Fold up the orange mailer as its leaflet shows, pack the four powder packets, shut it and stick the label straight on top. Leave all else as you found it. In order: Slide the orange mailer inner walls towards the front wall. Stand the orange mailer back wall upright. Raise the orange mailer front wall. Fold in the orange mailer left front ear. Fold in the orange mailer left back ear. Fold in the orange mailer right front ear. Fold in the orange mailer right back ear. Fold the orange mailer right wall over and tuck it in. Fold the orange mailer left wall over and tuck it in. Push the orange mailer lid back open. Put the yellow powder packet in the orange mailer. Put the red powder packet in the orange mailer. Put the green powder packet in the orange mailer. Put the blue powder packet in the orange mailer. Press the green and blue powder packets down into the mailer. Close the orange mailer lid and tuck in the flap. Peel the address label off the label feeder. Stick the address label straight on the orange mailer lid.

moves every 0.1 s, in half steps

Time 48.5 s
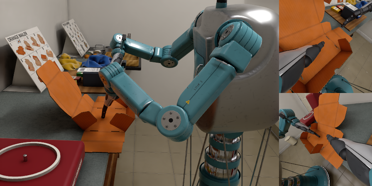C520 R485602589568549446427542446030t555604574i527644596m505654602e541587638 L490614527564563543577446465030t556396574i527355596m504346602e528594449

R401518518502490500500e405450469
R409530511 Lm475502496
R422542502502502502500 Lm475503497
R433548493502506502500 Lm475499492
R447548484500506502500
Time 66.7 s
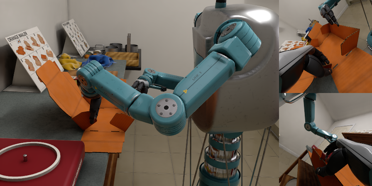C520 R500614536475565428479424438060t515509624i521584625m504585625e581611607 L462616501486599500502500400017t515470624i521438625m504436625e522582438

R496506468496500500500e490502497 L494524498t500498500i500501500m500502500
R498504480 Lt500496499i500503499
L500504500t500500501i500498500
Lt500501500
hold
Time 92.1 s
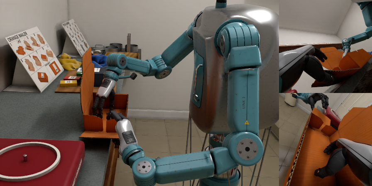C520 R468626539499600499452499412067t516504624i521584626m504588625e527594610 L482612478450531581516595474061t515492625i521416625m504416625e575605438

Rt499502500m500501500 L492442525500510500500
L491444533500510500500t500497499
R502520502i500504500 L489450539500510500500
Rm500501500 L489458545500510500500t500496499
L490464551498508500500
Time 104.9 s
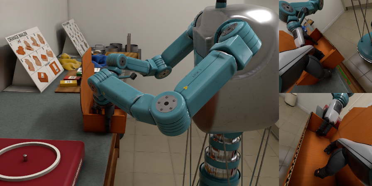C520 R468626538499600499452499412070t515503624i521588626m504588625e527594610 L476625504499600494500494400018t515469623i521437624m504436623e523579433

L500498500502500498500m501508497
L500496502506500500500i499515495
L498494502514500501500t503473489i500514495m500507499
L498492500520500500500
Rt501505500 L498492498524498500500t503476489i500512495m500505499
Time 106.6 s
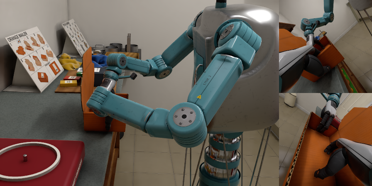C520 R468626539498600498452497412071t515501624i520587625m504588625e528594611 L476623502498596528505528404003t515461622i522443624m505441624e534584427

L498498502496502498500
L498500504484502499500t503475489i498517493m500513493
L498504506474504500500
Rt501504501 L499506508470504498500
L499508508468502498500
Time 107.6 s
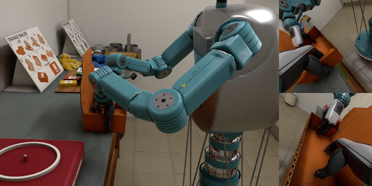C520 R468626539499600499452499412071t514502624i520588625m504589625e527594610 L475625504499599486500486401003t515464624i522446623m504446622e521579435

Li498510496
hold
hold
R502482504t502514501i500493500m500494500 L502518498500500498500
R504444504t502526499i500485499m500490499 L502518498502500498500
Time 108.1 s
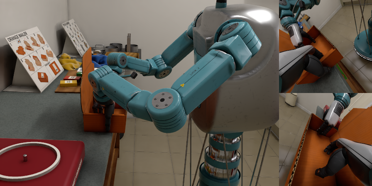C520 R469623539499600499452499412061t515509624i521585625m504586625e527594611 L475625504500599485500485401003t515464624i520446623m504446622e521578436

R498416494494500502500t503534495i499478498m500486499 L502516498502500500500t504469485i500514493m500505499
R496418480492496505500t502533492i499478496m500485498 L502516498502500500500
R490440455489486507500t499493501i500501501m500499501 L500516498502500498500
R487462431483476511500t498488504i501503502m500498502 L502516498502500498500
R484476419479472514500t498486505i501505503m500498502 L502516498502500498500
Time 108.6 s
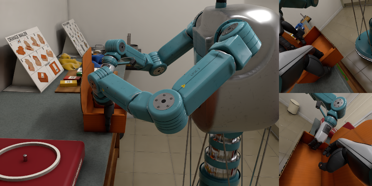C520 R467607528493599488463487408033t515525624i521571625m504575625e521590607 L475624504499599488500488401003t516464624i522446623m504445623e522579435

R482482419479472514500i501499500m500496500e477486464 L502514498502500498500
R484494429485478509500t500503500i500497500m500499500e476480472 L502514500502500498500
R487506441489486507500t501500500i500499500m500497500e484488471 L502514500502502500500m500507497
R493510464t500499500 L504514498502502500500
R497508486
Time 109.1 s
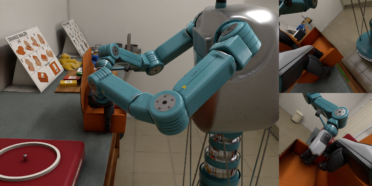C520 R464606512489597477478475406030t515525625i521569626m504570626e516587598 L475624504499600491500491400003t516463624i522445623m504445623e522579434

Rt500499500m500499500 L502514500
hold
hold
L500500500500500500500
hold
Lt503471486i498516493m501508496
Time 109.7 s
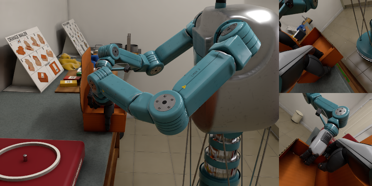C520 R464607512489597477477475406030t515524625i521569626m504569626e517587598 L475624504499600491500491400003t516463624i522445623m504444623e522579434

hold
hold
R497510486 L504510498500500498500
R496520474 L506514498
R498522480 L506516498
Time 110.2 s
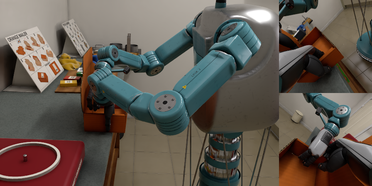C520 R463608511489597477478475406030t515524625i521569626m504569626e516587596 L475624504499600491500491400003t517463624i525446624m505445623e523579434

R500520494 L506516498498500496500
R498518502
R498522506 Li495516492m500508495
R499528510502500500500 L506518498498502498500
R499532512
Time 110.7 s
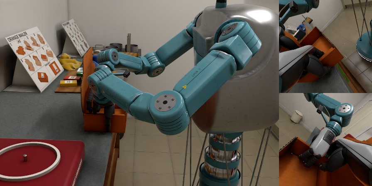C520 R463610509488596475478473406030t515524625i521569626m504570624e518588596 L475625504499600491500491400003t516463624i525446624m504445622e522579434

hold
R499530508i500499499
R498530506 Lt503470486i494517491
Rm500498502 L506518496498500498500
R498530506508500495500m500497503
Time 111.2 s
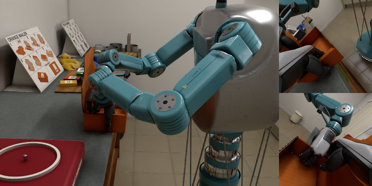C520 R463611509487596473479471407031t515524625i521570625m504571624e518589596 L475625504499600490501490400003t516463624i526446623m504445622e522579434

Ri500498500
R498528506 L504516496t503477491i494514493m501507497
R498522506 L504512498502502496500t501492497i498504498m500502499
R498512506m499497502 L504506498504502498500t500501500i501500500m500499500
R498504506m499496502 L502502498506500498500t501501500i504499500
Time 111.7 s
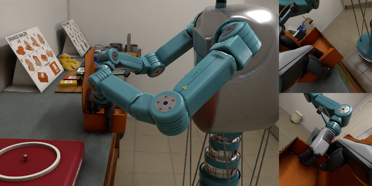C520 R463610510488596475479473406031t515524625i521569625m504571626e518588596 L476625504500600492500492400006t515465624i525444624m504444623e523580434

R499494508 L504496500506500498500t501502500i502499500m500498500
R502480526i500501500m500496500 L504486498508498499500t501502500i501498500m500498500
R510468545m500498499 L504476494510498501500t500506500i501494501m500493501
R517470565m501501498 L505472492510496501500t500509500i499487501m500489502
R520484577502502498500 L506472494508496499500i497488501
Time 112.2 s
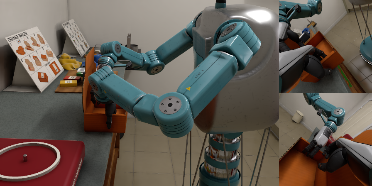C520 R466604521489597477478475406029t515524625i521569625m504568626e518587604 L477620503500600500503500400022t516472624i526435625m504435624e525579430

R516500577511516491500m500502499 L502460496508496499500t500505500i497493500
R513512569523530484500 L498444498506498500500i497498501m500498501
R511516565529538482500m500501500 L498436498504500500500i497500501
R509522562527536482500 L498440498504500500500
R505544540517522489500 L498462500
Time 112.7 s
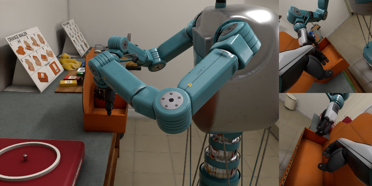C520 R469608539498600498451497413030t515524625i521570625m504569625e521586614 L477605503500600505504505400030t516476624i521430626m504431625e524575428

R501568514
R500576500
R500570500500500500500
R500550500
R500534500
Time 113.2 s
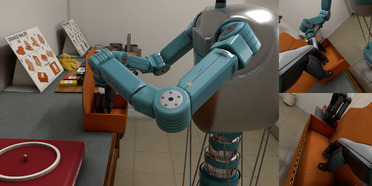C520 R469624540499600499450499413030t515524625i521570625m504569625e526591615 L476604503500600505504505400030t516476624i521431626m504431625e523574428

R500526498
R500524500
R502522500t500501500
hold
hold
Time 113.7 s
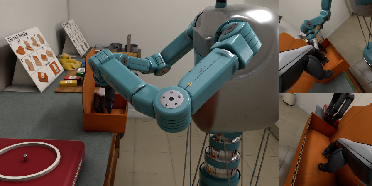C520 R469626540499600499450499413031t515523624i521570625m504569625e526592614 L477604503500600505504505400030t516476624i521431626m504431625e524574428

Rt500502500
L498498494502500500500t500503501i500497500m500497500
L494490470510500501500t500508501i500492500m500491500
L490476445522500500500t500513500i500486499m500486500
Rt500503500 L483448439532496502500t500517500i500483500m500483500
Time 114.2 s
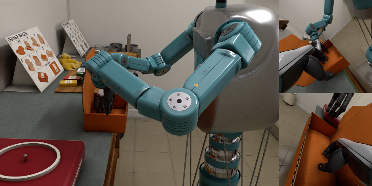C520 R469626540499600500450499413031t515523624i521570625m504569625e526592614 L475600495499599516504516401049t515485625i521421626m504421625e527574424

L476426446536494501500t500518500i500482500m500482500
L470416450538494501500i500488500
L466416452540492499500
L457424465544486493500
Rt501504500 L446434482545482482500
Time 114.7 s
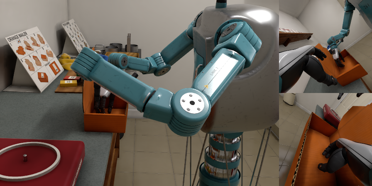C520 R469626540499600500450499413031t515523624i521569625m504569625e526592614 L467578485498586551514551415080t515500625i521406626m504406625e531572419

L440448499544482476500
L439458511542482475500e472506530
L448474534534484477500
L460486557523488484500
Rt500505500 L478498576512494495500
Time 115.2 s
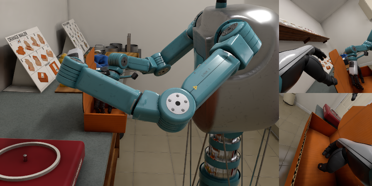C520 R469626540499600500450499413031t515523624i521570625m504569625e526592614 L455569493504567574534568436080t515501625i521406626m504406625e524575427

L492508583502498504500
L501514586496500506500
L500514580496500506500
Rt501505500 L498508550
L497504518
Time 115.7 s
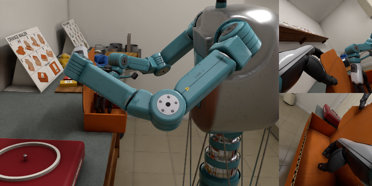C520 R469626540499600500450499413030t515524625i521570625m504569625e526592614 L454571513501568574532569436080t515501625i521406626m504406625e521578436

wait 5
L496502498
hold
Rt501506499
L498502500
hold
L498502506496502506500
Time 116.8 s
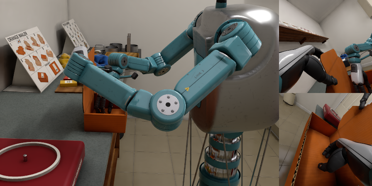C520 R469626540499600500450499413030t515524624i521570625m504569625e526592614 L454572513501568574532570436080t515501625i521406626m504406625e521579436

L501502516492504521500
L506502520488504531500e500498496
L509504513493502535500e507504491
L512502503495502535500
L512502501497504534500
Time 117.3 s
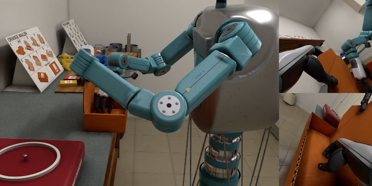C520 R469626540499600500450499413030t515524624i521570625m504569625e526592614 L456572516485571569512570430080t517501625i521405625m504406625e522579434

L512504503495506537500t497500500
L512504503495504537500t496498500i501502500m500501500
L512506503493504537500t496493501i501505501m500502500
L510506503491504537500t496492501m500503500
L510508503489504537500
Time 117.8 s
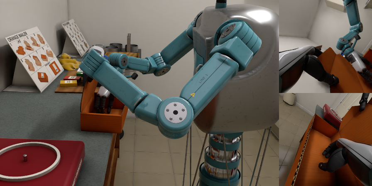C520 R469626540499600500450499413027t514527624i521570625m504569625e526592614 L459572516465566566488567426076t521498625i520408626m504407625e526583433

Rt502502500 L510510503489504535500t495496500i501502500m500501500
Rt503500501 L510512505489504535500t494498500
L510514505489504537500t494499500m500499500
Rt504499501i500499500 L510522503491504537500t494500499i501499500
Rt504498501 L508532501497506534500t494501499
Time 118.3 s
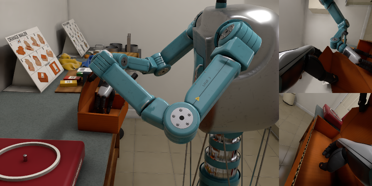C520 R469626540498600499450499413026t513528624i521569625m504569625e526592614 L462574516446558562467553422072t521495626i519409626m504408625e531586432

Rt505497501 L508542503496506528500t494503499i502498500m500499500
L505548508487498519500
Rt506496501i500501500 L501550512481488510500t495504500m500499500
Rt506495501 L497550514476480502500
Rt507494501 L497550512476482498500e499488486
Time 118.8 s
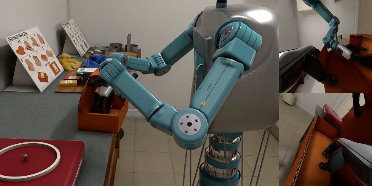C520 R469626540498600500450499413026t513528623i521569625m504569625e526592614 L463581517434553553465541416081t517498625i513398623m503405625e536589430

Li508508503
Rt508493502 L496534504492504497500t499498500i509512504m502503500
Rt508493502 L496520498500516498500t500494500i509515504m502505500
Rt509492502i500501501 L494500496506520496500t500492500i509516504
Rt509491502 L490480495507516487500
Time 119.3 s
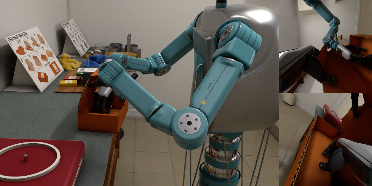C520 R469626540498600499450498413026t514528623i521569625m504569625e526592614 L463581517437552558463545419078t519496625i515399624m503407625e535589430

L487468493506510479500t496497500i506512502m501501500
R506520502t508490502 L485468493506504473500t495501500i503507501m501499500
L486476497506500471500t495504500i502502500
Rt508490502 L488484497506498469500t496505499
Ri500502500 L490488497507498467500i501499500m500499500
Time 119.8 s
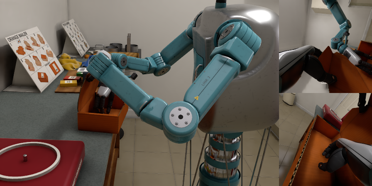C520 R468626540498600499450498413028t515526624i521569626m504569625e526592614 L461574516453561564473559424072t517495625i520408625m504408625e529585432

Rt508490502 L490488499507498467500i501499500
Rt508489502 L492492501506498475500t499503500i501498500m500499500
L496496500503500488500t499503500i501498500m500499500
Ri500499500 Lm500499500
Rt507489502 Li500499500
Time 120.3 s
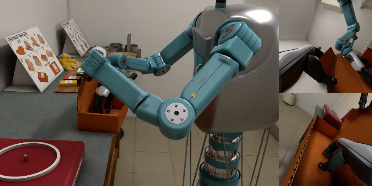C520 R468626540498600499450498413029t515526624i521569626m504569625e526592614 L460572516464565566485566426079t515500624i521406625m504406625e527583432

Rt507488502
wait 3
Rt507488501 L500502502
Rt507487501
hold
hold
R510512503 L499494466
R510504503 L499490432500500498500e517486465
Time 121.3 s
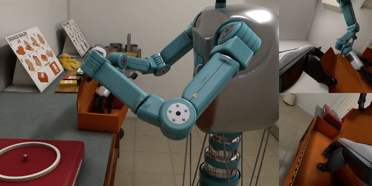C520 R469626540499600499450499413034t519520625i521569626m504569625e526592614 L460572512463566566485566426079t515500624i521405625m504406625e528583431

R508494503t504490501 L499488416e521482458
R504484502t501495501 L500488418e521482464
R500478502t496504500 L498488418500500498500
R500478500t494510499 L498488424
R500486500t494510499 L500494452
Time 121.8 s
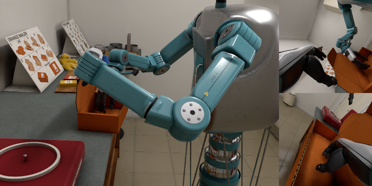C520 R470621540499600499450499413035t517519625i521569626m504569625e526591615 L460569491464566566486566426079t515500624i521405625m504406625e533578422

Rt497507499
R500500502
hold
L500500500
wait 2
R502500500 L500500500
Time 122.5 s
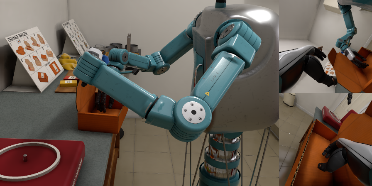C520 R470621540499600499450499413030t515524625i521569626m504569625e525591615 L460568490464566566486566426079t515500624i521405625m504406625e533578421

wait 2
R500502500
hold
R498502496494510504500 L506500496498498496500
R491502493487528515500 L517500487493496490500
R489502489482538521500 L525502480491496489500
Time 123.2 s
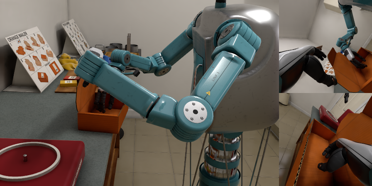C520 R469621539494600495443493419030t515524625i521569626m504569625e529593616 L462569489466569564489565425079t515500624i521405625m504406625e535577419

R489502487478542526500 L527502480489494487500
R487504487478542526500 L527502480489494487500
R487504487478542526500 L529502480489494487500
R487504485478544526500 L529502480489494487500
R487504485478544526500 L527500480487496487500
